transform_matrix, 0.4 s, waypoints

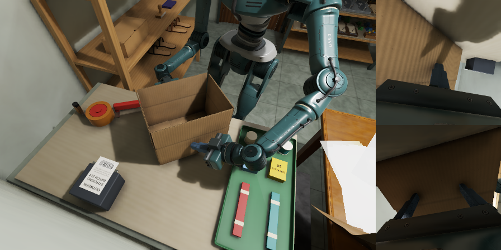R 486 -6 107, 45 89 1, -89 45 0, 100. L 583 195 105, 22 -87 -45, 97 24 0, 0. Base. Camera 833 405 682, -42 -41 -81, -69 73 -1
right matrix: -0.001 -0.892 0.452 0.486 0.006 0.452 0.892 -0.006 -1.000 0.003 0.005 0.107; gripper: 0.100
left matrix: -0.107 0.970 0.217 0.583 0.438 0.242 -0.866 0.195 -0.893 0.002 -0.450 0.105; gripper: 0.000
base: 0.000 0.000 0.000

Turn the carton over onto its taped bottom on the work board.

right matrix: 0.071 -0.911 0.406 0.477 -0.025 0.405 0.914 -0.018 -0.997 -0.075 0.006 0.120; gripper: 0.060
left matrix: -0.021 0.984 0.177 0.576 0.474 0.166 -0.865 0.207 -0.880 0.066 -0.469 0.126
